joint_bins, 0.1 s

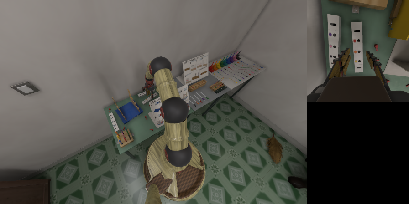R joints 21 37 30 75 0 38 62, 641 -234 67, 1 0 -100, -99 -11 -1, 56. Torso joints 249. Camera 39 147 970, 46 -33 -82, -58 -82 0

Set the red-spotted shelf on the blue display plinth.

128 129 128 127 128 127 128 108 128
